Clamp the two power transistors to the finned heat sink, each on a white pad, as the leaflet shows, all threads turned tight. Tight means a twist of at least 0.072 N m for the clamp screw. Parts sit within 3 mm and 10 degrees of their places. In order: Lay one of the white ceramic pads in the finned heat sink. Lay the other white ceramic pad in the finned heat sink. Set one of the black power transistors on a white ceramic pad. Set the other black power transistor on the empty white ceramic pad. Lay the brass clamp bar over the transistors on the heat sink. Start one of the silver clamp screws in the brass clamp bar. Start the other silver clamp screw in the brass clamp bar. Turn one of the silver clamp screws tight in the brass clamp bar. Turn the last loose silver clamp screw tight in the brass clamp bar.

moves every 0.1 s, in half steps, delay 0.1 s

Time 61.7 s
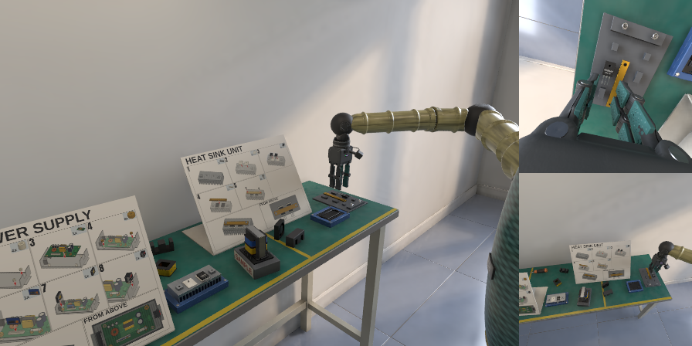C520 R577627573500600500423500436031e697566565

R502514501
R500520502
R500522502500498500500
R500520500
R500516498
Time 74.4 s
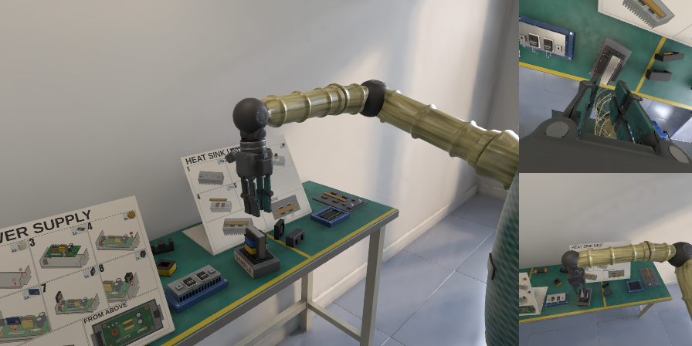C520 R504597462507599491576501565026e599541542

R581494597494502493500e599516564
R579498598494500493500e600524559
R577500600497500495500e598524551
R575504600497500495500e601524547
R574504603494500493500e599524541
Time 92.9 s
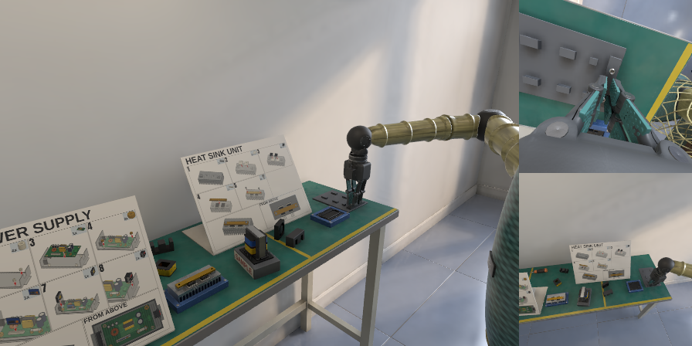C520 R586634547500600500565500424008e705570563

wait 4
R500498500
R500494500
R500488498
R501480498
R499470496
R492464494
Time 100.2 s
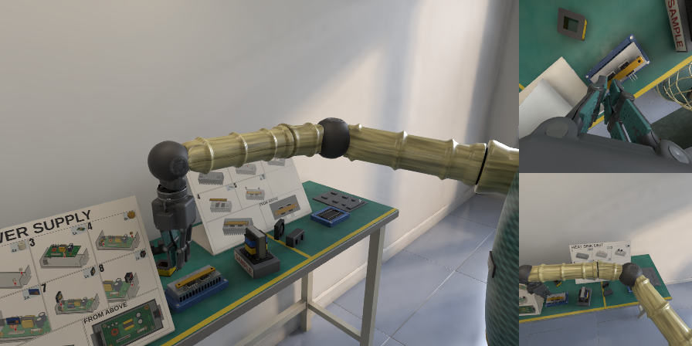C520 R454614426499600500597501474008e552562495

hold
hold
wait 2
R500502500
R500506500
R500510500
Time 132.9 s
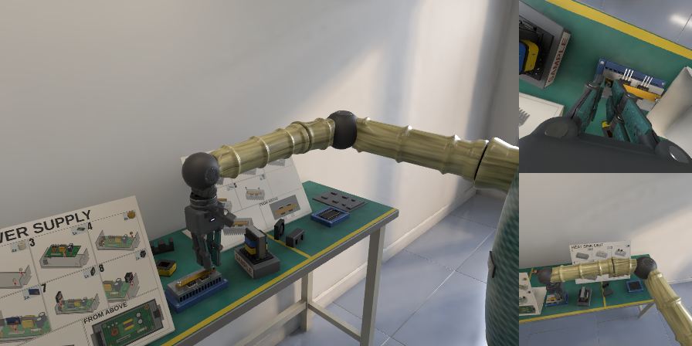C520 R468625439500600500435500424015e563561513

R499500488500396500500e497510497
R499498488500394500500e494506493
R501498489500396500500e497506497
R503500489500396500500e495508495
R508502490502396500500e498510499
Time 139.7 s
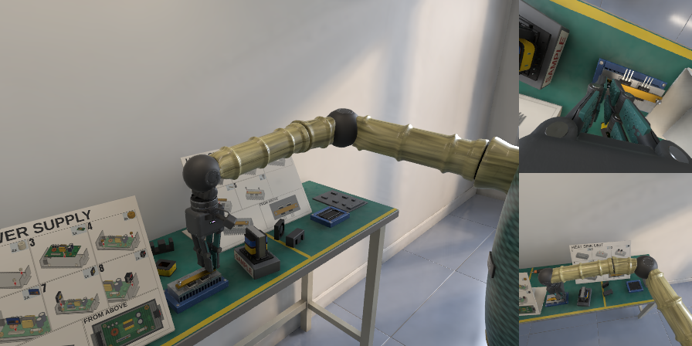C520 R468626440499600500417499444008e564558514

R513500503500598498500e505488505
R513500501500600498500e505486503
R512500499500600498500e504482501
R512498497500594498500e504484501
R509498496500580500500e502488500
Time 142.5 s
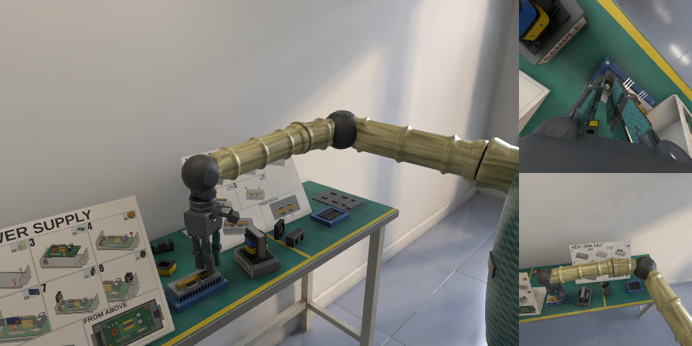C520 R468626438500600500468500405015e562560512

R501500489500394500500e497506497
R503500489500394500500e495506495
R506500490500396500500e498508499
R506500492502394500500e498510499
R509498494502394500500e500508502
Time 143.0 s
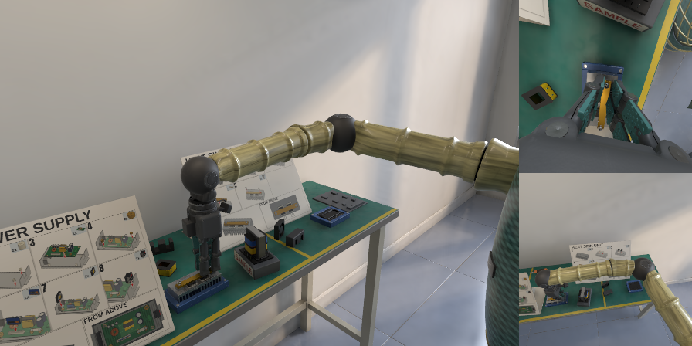C520 R468626435500600500562500422015e561563511

R511498493500394500500e501508504
R512500497500394500500e504508507
R510502499500394500500e504508507
R511500501500396500500e504506507
R509498502500398500500e504508507
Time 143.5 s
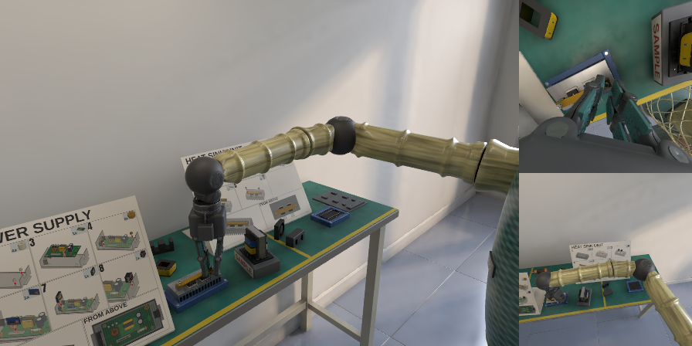C520 R471626434500600500600500510015e562565513

R509498504500398500500e504506507
R508500506500398498500e506504509
R506500509502400500500e506506509
R504500509502400500500e503506505
R504500509500400500500e504508507
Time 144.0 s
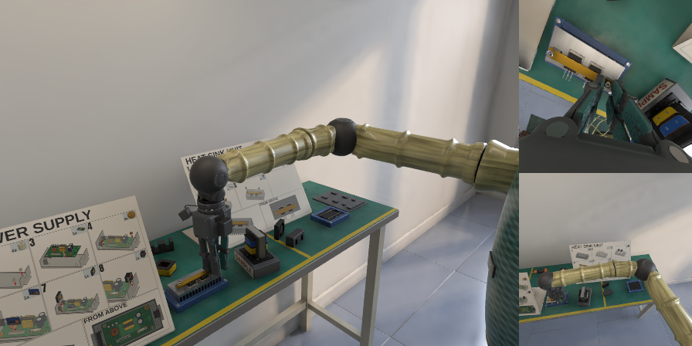C520 R473625436500600500541500591015e564567515

R501500510500398498500e503504505
R501502510500400500500e503502505
R498502507500416500500e500506502
R497500505500440500485
R500500500500484500500
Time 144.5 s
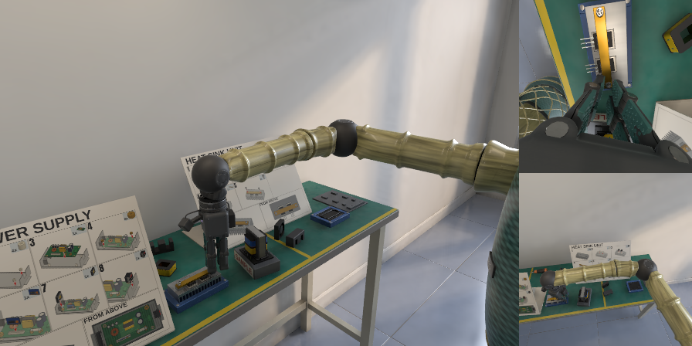C520 R473626438500600500462500593015e565568517

R501498498500532500500e500502500
R504498493500568500500
R503498489500590500500e497494495
R501498489500600500500e497496495
R499498490500602500500e497498495
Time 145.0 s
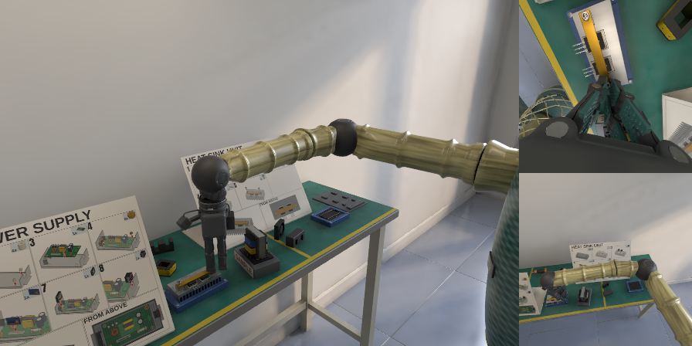C520 R473626437500600500495500600008e564567516

R498498490500602500500e494496491
R496498491500602500500e496494493
R494498493500600500500e496492493
R492498494500600500500e496494493
R493498496500602500500e494494491
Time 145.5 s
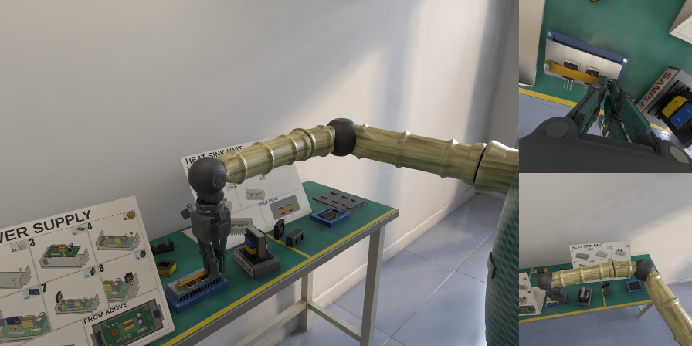C520 R472626435500600500578500562008e563566514

R491498498500604502500e494492491
R492498500500606502500e497494495
R492498502500606500500e499492496
R493498504500606500500e499490496
R493498506500606500500e499488496
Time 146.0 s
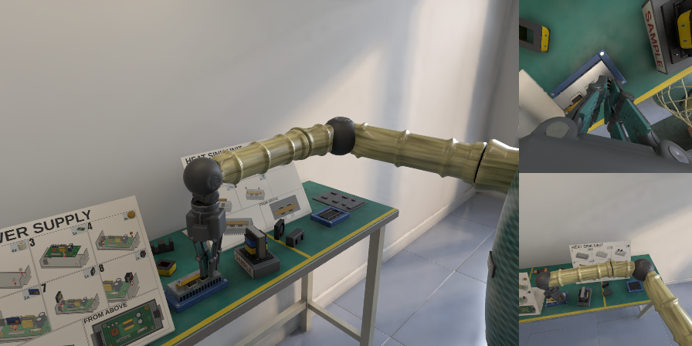C520 R469626434500600500595500470008e561565512

R496498507500606500500e500490498
R498498509502606500500e500492498
R501498510502606500500e502490501
R502498510500606500500e503452495
R504498509500606498500e508396482
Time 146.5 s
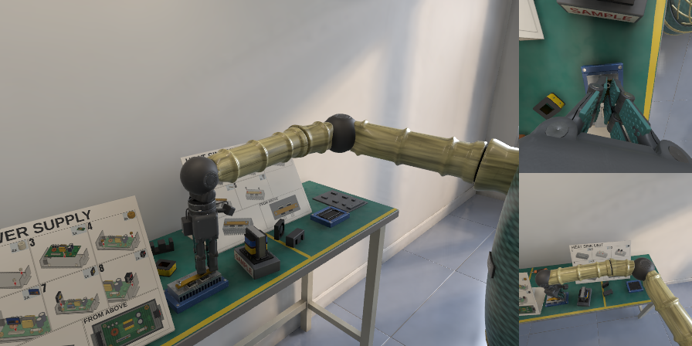C520 R467626436499600500526500404008e561562512

R506500509500606498500e509360463
R508498508501606498500e510364452
R510498508501606498500
R512498505501606498500
R512498505500606500500e506460484
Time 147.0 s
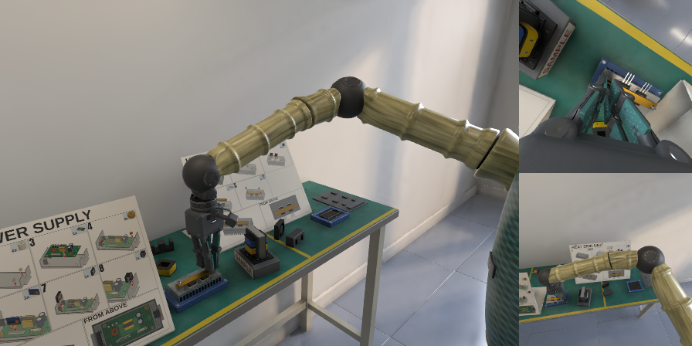C520 R468626439500600500433499426008e564534504

R513498503500606500500e507464486
R513498501500606498500e506462482
R514500497500604498500e505456472
R511500495500598498500e506436451
R509498496500580500500e504442451
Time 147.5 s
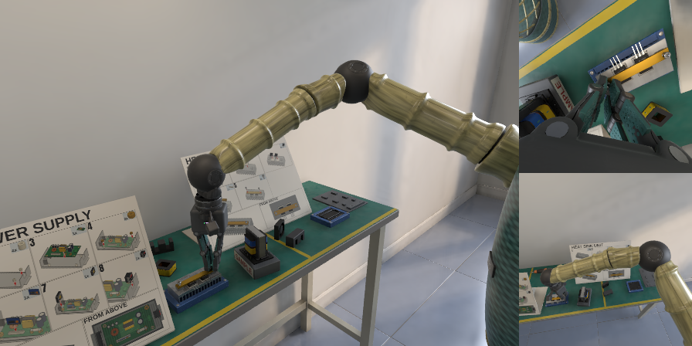C520 R471626440500600499403500525008e566519496

R507498494502556500500e502466468
R505498497500528500500e500486485
hold
hold
R502494500500500498510
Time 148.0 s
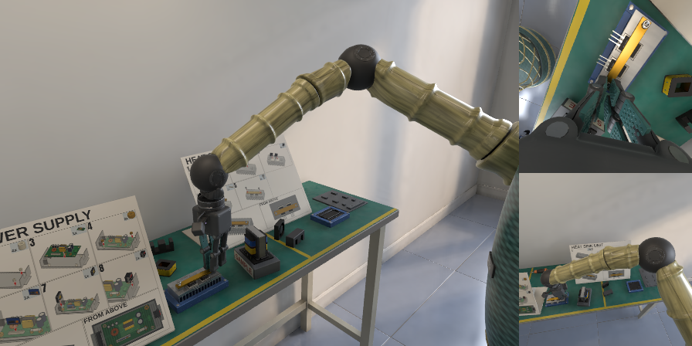C520 R472626440500600500418500557008e567514492

R502492500500498498507
R502494500500498500500
R500498500500496500500
R496498501500476500500
R494500501500450500500e497522519
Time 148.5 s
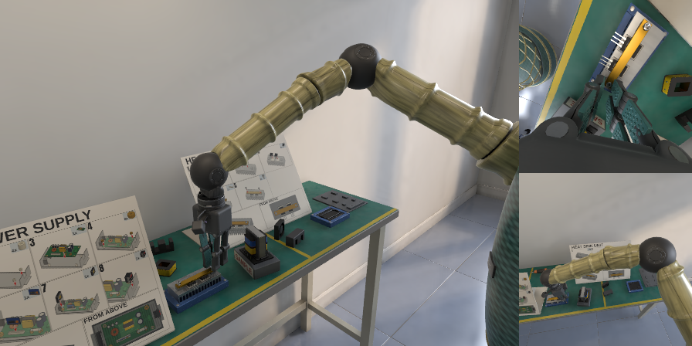C520 R472625440500600500417500556015e567514492

R492500502500422500500
R490500502500402500500e493542531
R489500499500396500500e493546529
R489500499500396500500e492544525
R491500496500394500500e492538518
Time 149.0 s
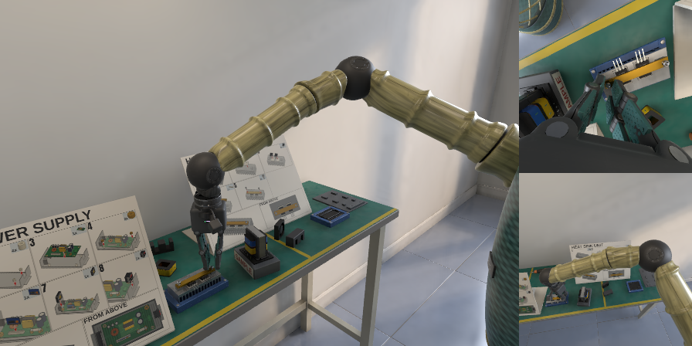C520 R470625440500600500401500486015e566523498

R492500494500396500500e491536515
R494500491502396500500e491536513
R494500491502396500500e493534512
R496500491500396500500e494530510
R498502490500396500500e494530510
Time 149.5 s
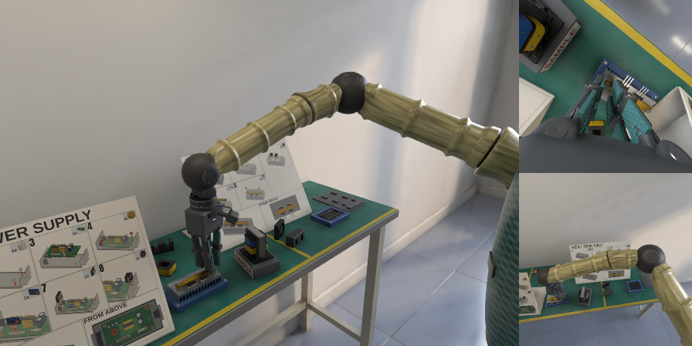C520 R468625438500600500457500410015e564533503

R499500488500396500500e494528508
R503500487500394500500e496526509
R505500488500392500500e498522509
R506500492500392500500e499524511
R508500492500390500500e499526513
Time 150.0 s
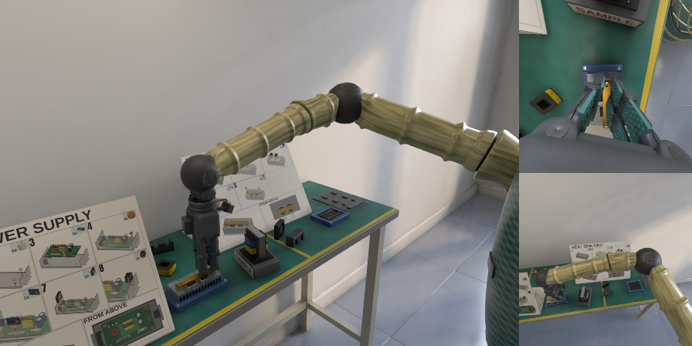C520 R468625435500600500552500415015e562540505

R509500494500392500500e501522512
R511500495500394500500e501520512
R510500498502396500500e503518512
R510500499502396500500e503520512
R511502501500396500500e503520514
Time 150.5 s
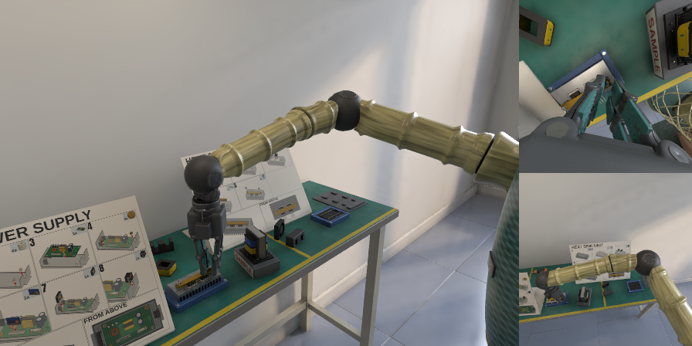C520 R470625434500600500600500499015e563546508

R509500504500396500500e506516515
R510498508500396500500e503518514
R508500508500396498500e506520515
R506500509500396498500e505518513
R504500509502398500500e505516511
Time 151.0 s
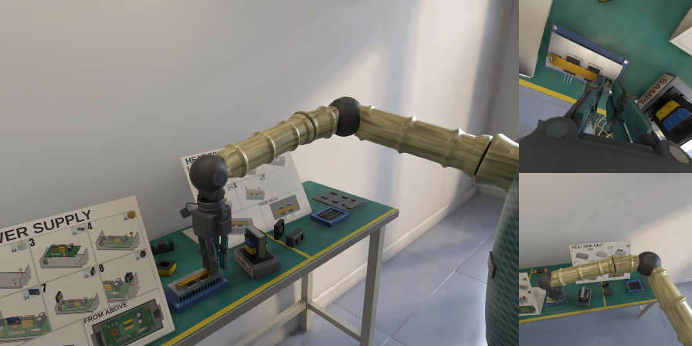C520 R473625436500600500549500587015e564552513

R502498508500400500500e505516511
R500500508500414500500e502514508
R500502506500432500500e501512506
R499500502500460500500
hold
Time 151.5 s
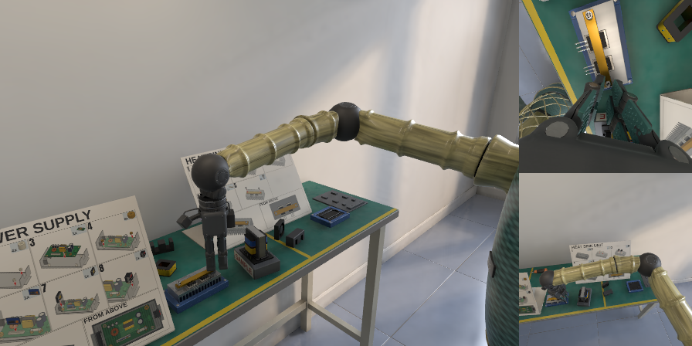C520 R473625438500600500477500597015e565555515

hold
R500500500500500500500
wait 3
R500502500
R500504500
hold
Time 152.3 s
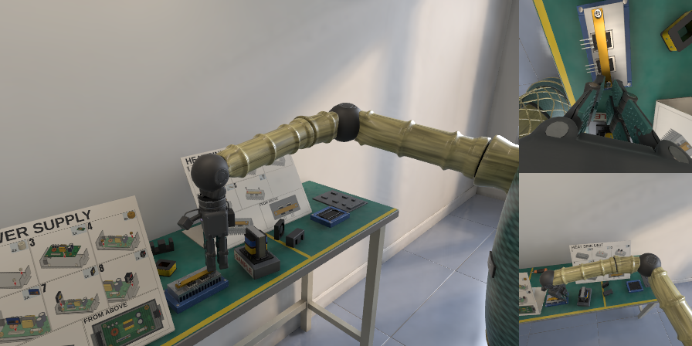C520 R473625438500600500471500596015e565555515

R501502498
R501504498
R500504500
R500504500
R500500500
hold
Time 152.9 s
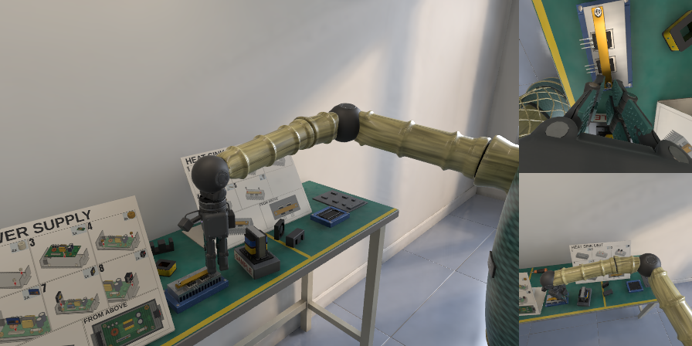C520 R473626438500600500471500596015e565556515

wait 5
R500500500500504500493
R501500498500524500493
R500500494500550500487e499492496
R499500490500576500500
R499500490500594500500e496488491
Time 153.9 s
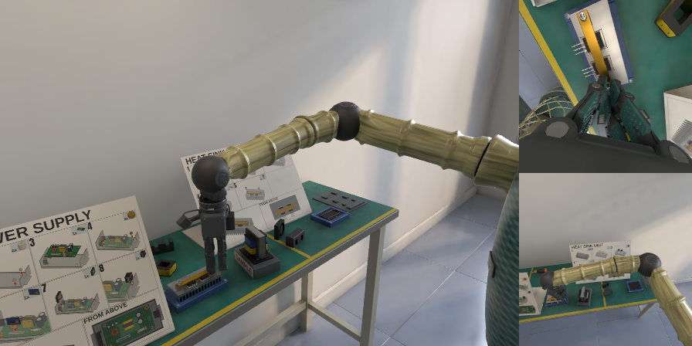C520 R473626437500600500497500600008e565554515

R498500490500600500500e493488487
R496500491500602500500e492486485
R494500491500604500500e495484487
R492500494500604500500e495484487
R491500496500604500500e494482485
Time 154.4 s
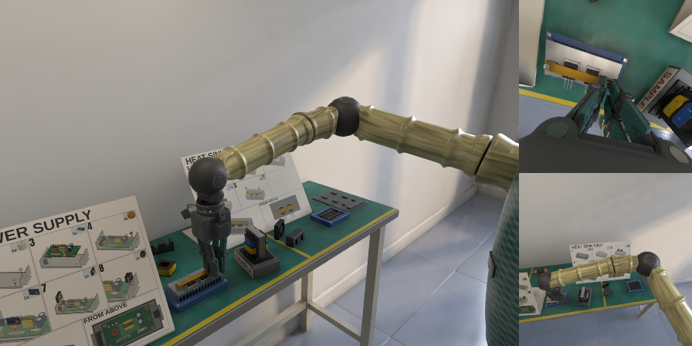C520 R472626434500600500585500553008e563549510

R491500498500604502500e497482488
R492500500500606502500e497480488
R492500502500608500500e497480486
R493500504500608500500e497480486
R493500506500608500500e499478488
